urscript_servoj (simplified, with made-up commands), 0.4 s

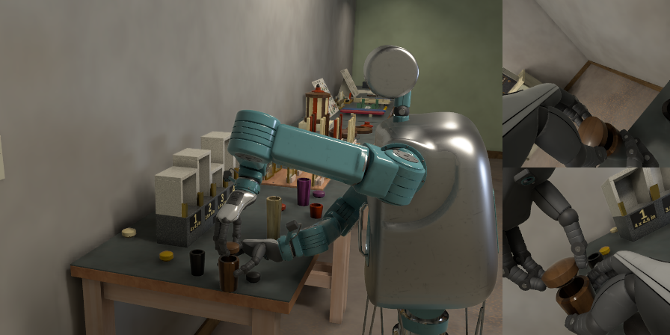R joints 43 -4 -82 93 -35 -70 148, 467 194 44, 46 80 -37, 87 -50 1, 44, tips 16 17 124, 21 76 126, 5 76 125. L joints 121 25 -119 111 88 -100 161, 468 198 104, 0 0 -100, -17 -99 0, 42, tips 15 -17 124, 21 -75 125, 4 -74 125. Torso joints 239. Base. Camera 34 1330 612, 31 -92 -25, -95 -32 1
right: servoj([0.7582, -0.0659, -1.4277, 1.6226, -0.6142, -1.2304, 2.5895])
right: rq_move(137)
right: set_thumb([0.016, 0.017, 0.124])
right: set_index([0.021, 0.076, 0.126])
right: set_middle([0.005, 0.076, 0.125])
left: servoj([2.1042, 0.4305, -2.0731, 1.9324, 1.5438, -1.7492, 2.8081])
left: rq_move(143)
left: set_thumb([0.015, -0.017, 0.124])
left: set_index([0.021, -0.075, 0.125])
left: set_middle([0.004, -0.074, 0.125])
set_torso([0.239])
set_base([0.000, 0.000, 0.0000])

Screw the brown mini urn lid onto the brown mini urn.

right: servoj([0.8012, -0.0615, -1.4659, 1.6202, -0.5798, -1.2574, 2.6165])
right: rq_move(177)
right: set_thumb([0.016, 0.034, 0.121])
right: set_index([0.021, 0.066, 0.124])
right: set_middle([0.004, 0.071, 0.124])
left: servoj([2.0680, 0.4225, -2.0923, 1.9219, 1.5111, -1.7267, 2.8219])
left: rq_move(182)
left: set_thumb([0.016, -0.034, 0.121])
left: set_index([0.020, -0.064, 0.123])
left: set_middle([0.004, -0.069, 0.124])
set_base([0.000, 0.000, -0.0001])
